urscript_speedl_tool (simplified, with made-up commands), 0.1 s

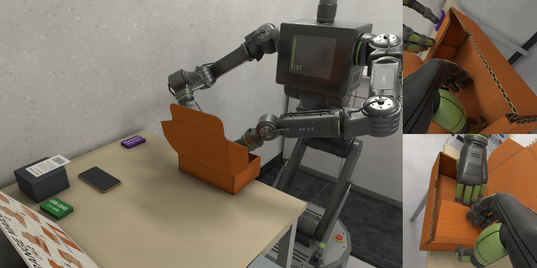R -18 511 993, 4 100 -9, 44 -10 -89, 49, tips 15 16 125, 21 84 126, 4 78 125, -12 78 122, -27 80 109. L 74 584 876, -24 94 -22, 73 3 -68, 59, tips 15 -10 124, 21 -84 125, 4 -84 126, -12 -85 122, -27 -86 109. Base. Camera 1402, -1 44 90, 100 2 0

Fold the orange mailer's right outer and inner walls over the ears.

right: speedl(in_tool([-0.015, -0.012, 0.047, 0.09, 0.09, -0.64]), a=5)
right: rq_move(121)
right: set_thumb([0.000, 0.000, 0.000])
right: set_index([-0.004, -0.019, -0.010])
right: set_middle([0.000, 0.000, 0.000])
right: set_ring([0.000, 0.000, 0.000])
right: set_little([0.000, 0.000, 0.000])
left: speedl(in_tool([0.000, 0.000, 0.000, 0.00, 0.00, 0.00]), a=5)
left: rq_move(98)
left: set_thumb([0.010, 0.008, -0.009])
left: set_index([0.000, 0.000, 0.000])
left: set_middle([0.000, 0.000, 0.000])
left: set_ring([0.000, 0.000, 0.000])
left: set_little([0.000, 0.000, 0.000])
set_base([0.000, 0.000, 0.00])
